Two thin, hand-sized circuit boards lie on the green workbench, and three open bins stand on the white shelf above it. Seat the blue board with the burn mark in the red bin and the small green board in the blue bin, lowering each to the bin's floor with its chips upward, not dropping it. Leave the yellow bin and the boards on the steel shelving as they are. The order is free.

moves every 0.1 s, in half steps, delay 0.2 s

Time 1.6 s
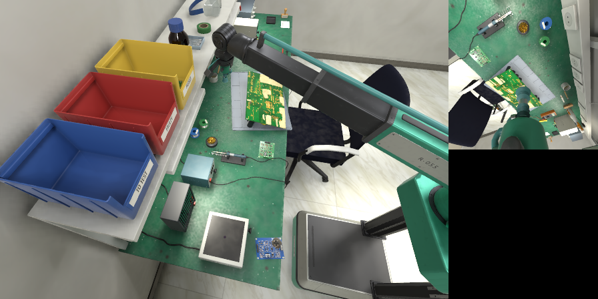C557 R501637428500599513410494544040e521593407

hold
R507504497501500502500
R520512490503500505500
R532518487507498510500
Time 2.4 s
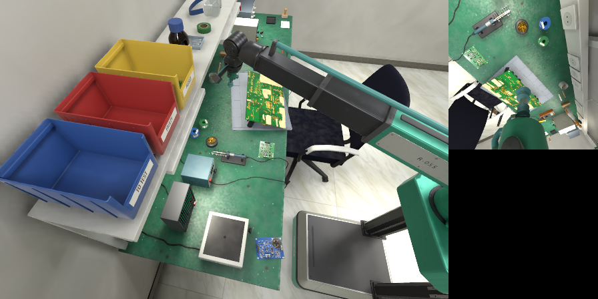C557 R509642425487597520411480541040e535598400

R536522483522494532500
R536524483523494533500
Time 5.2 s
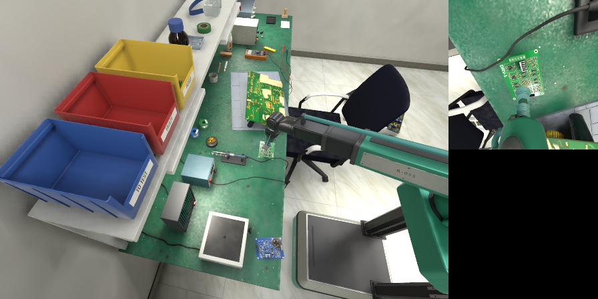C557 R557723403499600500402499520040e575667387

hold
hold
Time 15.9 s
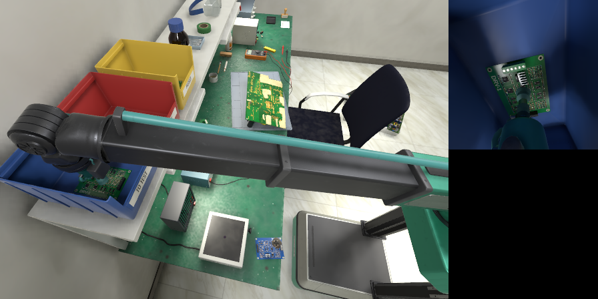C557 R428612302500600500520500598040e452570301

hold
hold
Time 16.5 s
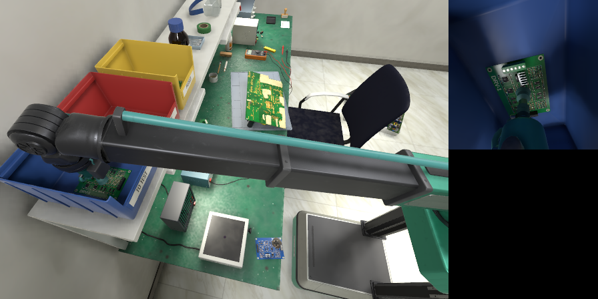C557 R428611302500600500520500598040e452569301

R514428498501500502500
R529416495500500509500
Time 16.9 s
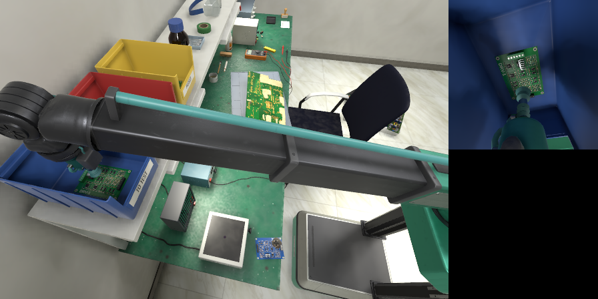C557 R431597301497600501520500598040e456555300

R573442485499500536500
R576462483498500538500
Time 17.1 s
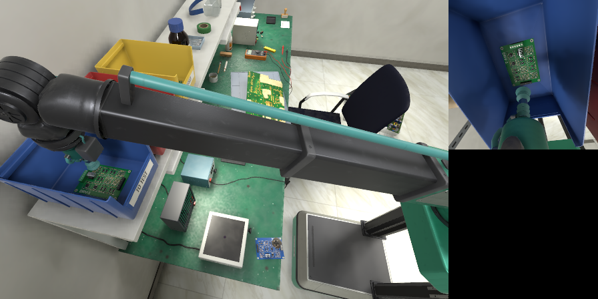C557 R437588300487599501519502598040e467548299

R581476483498500538500
R583490484498500538500
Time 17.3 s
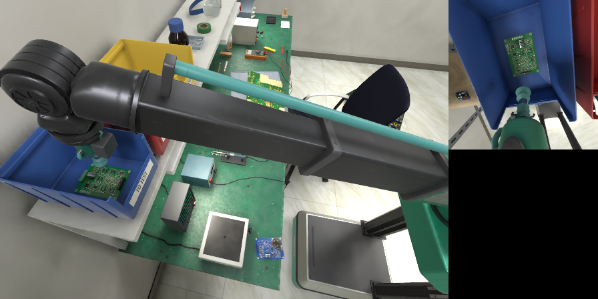C557 R445583298473596500519505598040e482546298

R583504484498500538500
R582516485500498538500
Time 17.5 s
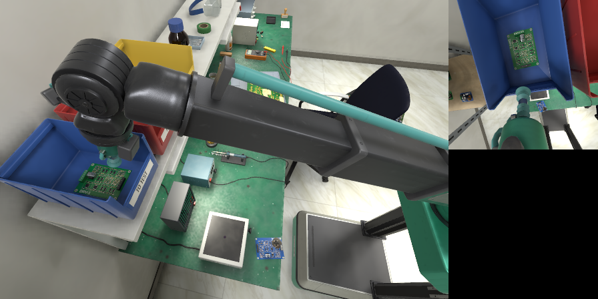C557 R455582296459591500518508598040e497548296

R581526483501498539500
R577540485499496540500
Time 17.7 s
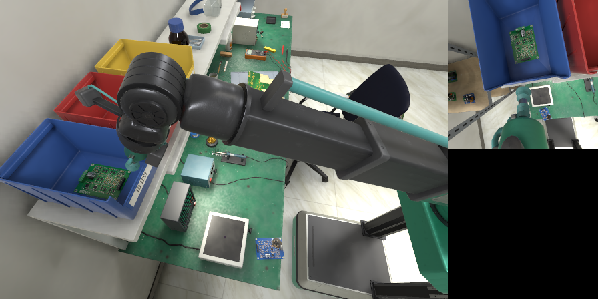C557 R463583294447585499516511598040e512552295

R574550487500496538500
R574560487501496535500
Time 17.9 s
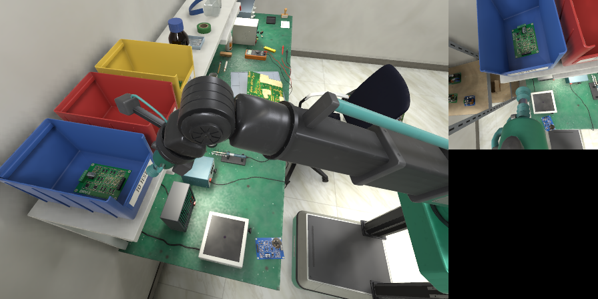C557 R472587293434575499513513598040e527561294

R575570486501496530500
R574578489501496520500
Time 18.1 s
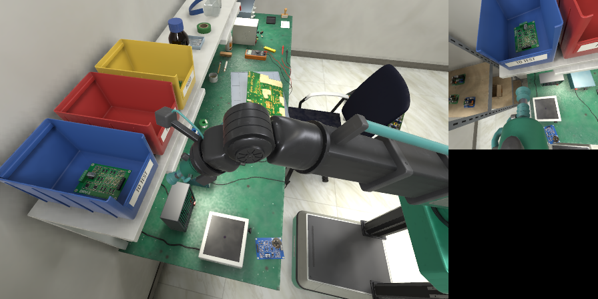C557 R480594291425566498510514598040e540571293

R571586490500496509500
R566590490500496500500
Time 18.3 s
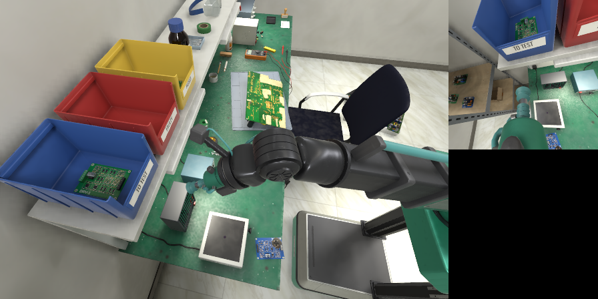C557 R488602290420560497507515599040e551581292

R564590489502498495500
R562590490502498490500
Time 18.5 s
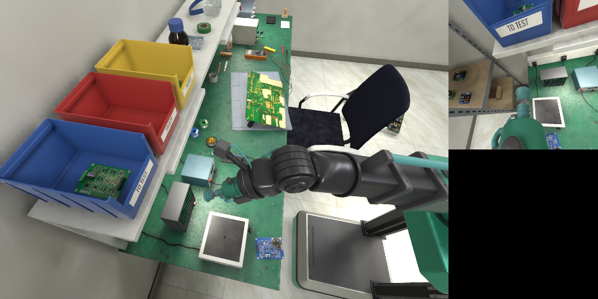C557 R495612289419559496506515599040e558590292

R560592491503496488500
R558594492503496488500
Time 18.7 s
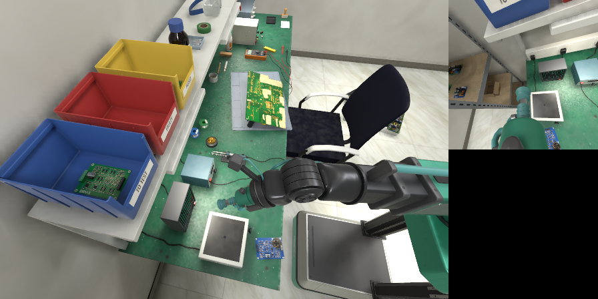C557 R502622288421561496506514599040e565597291

R556596493503496488500
R556596493503496488500
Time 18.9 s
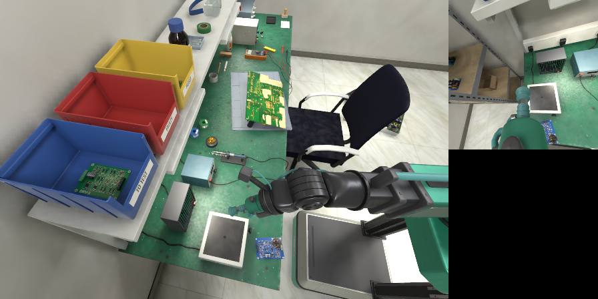C557 R509632287424565496505512599040e570605290

R555596494502496486500
R552592493503496479500
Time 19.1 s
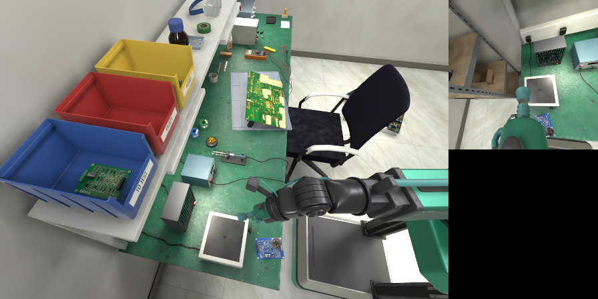C557 R515642286427568495504511599040e575612290

R548590493504496471500
R542582495504496467500
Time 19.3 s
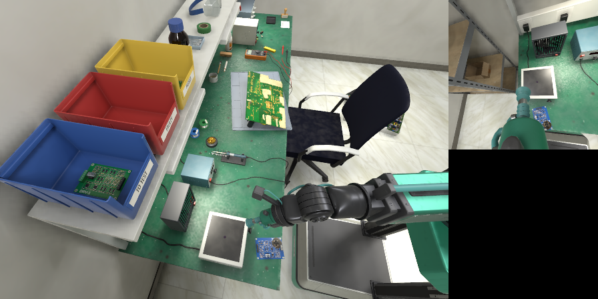C557 R520652285432573495503510599040e578618290

R538574495504498462500
R538574495505498460500
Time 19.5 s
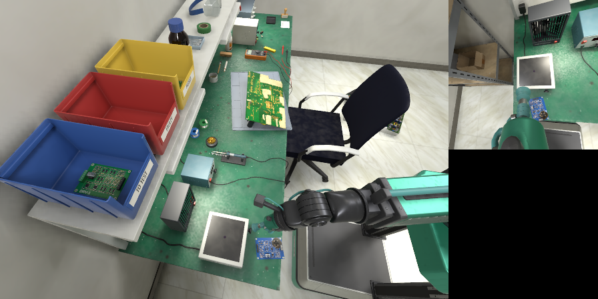C557 R525662285441581495502508600040e578622289

R539576494503496461500
R542586495503496461500
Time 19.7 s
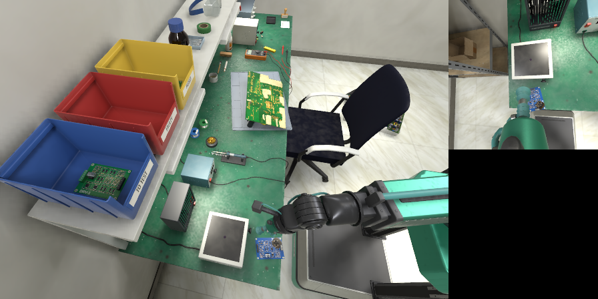C557 R529669284453588496503506600040e576626288

R541592494503496461500
R541598494504496462500
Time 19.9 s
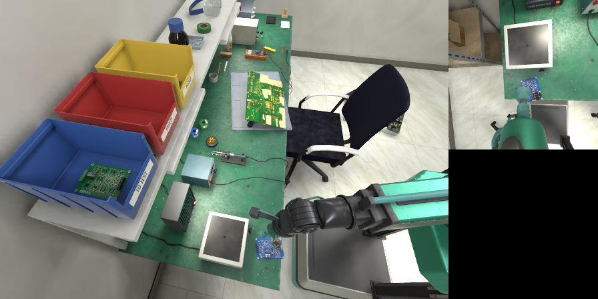C557 R534678284466594497502504600040e575631288

R539602494504496467500
R536606496504496471500
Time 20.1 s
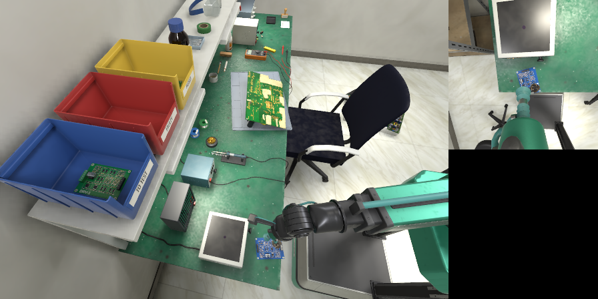C557 R538689283480598498501502600040e572638286

R530604497504496476500
R522596496503496483500
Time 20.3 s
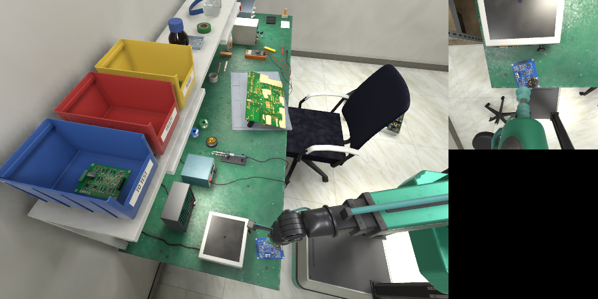C557 R542701282491600499500501600040e571647285

R516586497499498489500
R508572498
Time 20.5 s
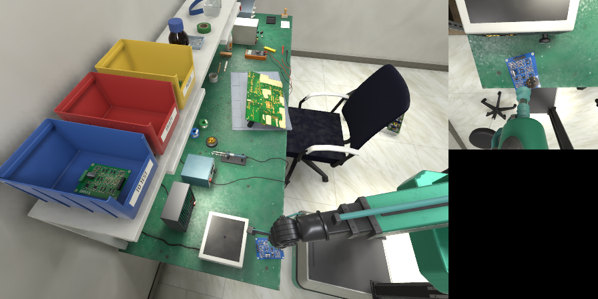C557 R544711282497600500498500600040e570655285

R504556500501500497500
R502542499
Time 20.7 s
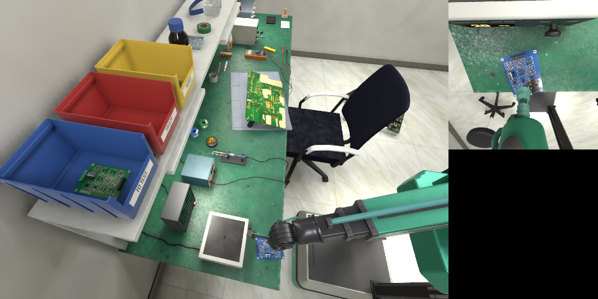C557 R546719282499600500498500600040e569662285

R500532500500500500500
R500516500
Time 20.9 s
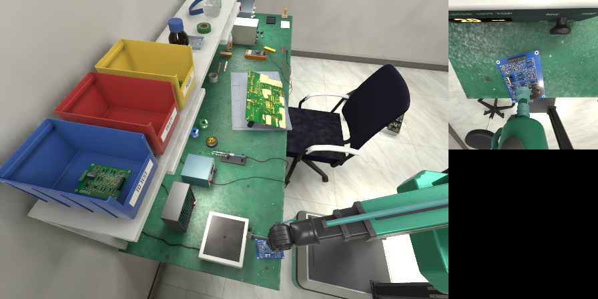C557 R546724282500600500498500600040e569667284

R500504500
hold
